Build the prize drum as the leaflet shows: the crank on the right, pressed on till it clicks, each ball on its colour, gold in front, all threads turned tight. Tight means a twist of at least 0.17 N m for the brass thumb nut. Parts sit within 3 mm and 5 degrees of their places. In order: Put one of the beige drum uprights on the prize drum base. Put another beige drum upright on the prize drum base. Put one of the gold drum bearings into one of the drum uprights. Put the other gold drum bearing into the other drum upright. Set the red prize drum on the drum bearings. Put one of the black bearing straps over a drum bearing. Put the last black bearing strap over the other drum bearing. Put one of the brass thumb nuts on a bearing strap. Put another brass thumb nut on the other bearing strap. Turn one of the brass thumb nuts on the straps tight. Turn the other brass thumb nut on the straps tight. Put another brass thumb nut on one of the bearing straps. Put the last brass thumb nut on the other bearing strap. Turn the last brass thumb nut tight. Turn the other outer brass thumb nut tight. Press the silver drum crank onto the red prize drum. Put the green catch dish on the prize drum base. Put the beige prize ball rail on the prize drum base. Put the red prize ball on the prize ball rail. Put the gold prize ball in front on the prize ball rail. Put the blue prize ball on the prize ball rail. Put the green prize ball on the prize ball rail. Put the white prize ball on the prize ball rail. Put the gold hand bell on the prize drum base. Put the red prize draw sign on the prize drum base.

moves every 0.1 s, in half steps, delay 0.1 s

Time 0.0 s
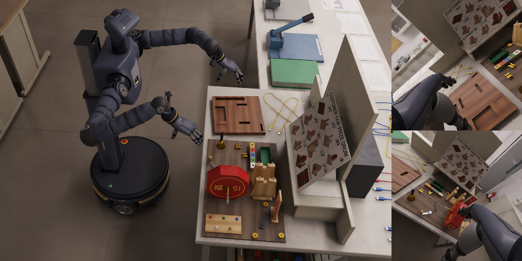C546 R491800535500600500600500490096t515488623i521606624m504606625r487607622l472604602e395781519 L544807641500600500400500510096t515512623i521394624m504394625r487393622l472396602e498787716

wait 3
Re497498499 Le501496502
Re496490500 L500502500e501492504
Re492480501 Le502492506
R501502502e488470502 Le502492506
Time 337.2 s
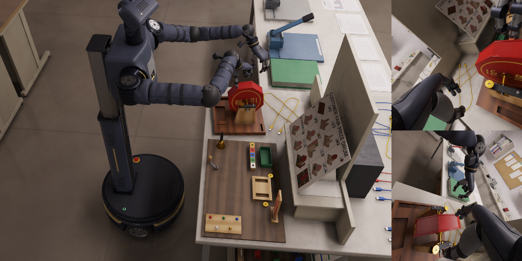C546 R560805641516598491555499584080t515499624i524594625m506594625r490540566l479539559e514752549 L590821688500600500420500561031t515476624i524430625m506430625r490459565l478461559e497789722

R497514514499468492500e500508500 Le498494501
R496516512498466490500
R498518511497466491500
R500516511497466492500
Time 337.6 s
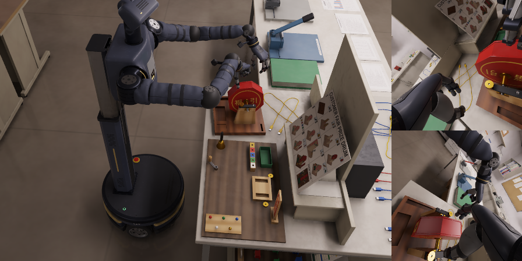C546 R560808644524597494531498595080t515499624i524594625m506594625r490540566l479539559e514754549 L590821688500600500420500561031t515476624i524430625m506430625r490459565l478461559e497788722

R499518513497466492500
R498516511497468492500
R497512510497472492500
R498510507498480494500
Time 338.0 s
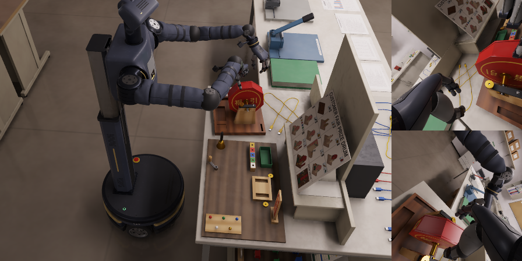C546 R560811647531595498507499600080t515499624i524594625m506594625r490540566l479539559e514758551 L590821688500600500420500561031t515476624i524430625m506430625r490459565l478461559e497788722

R500508504499486496500
hold
R498500501500498500500
hold
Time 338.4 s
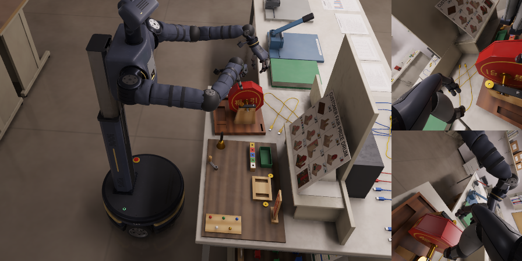C546 R560813648533594500498500600080t515499624i524594625m506594625r490540566l479539559e514760552 L590821688500600500420500561031t515476624i524430625m506430625r490459565l478461559e497788722

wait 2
R502506499
R504512499
R506522500
R509528501
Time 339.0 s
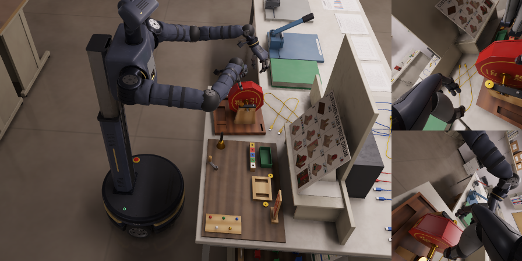C546 R560814648533594500498500600080t515499624i524594625m506594625r490540566l479539559e514761552 L590821688500600500420500561031t515476624i524430625m506430625r490459565l478461559e497788722

R509530501
R508530499
R508524499
R504514500
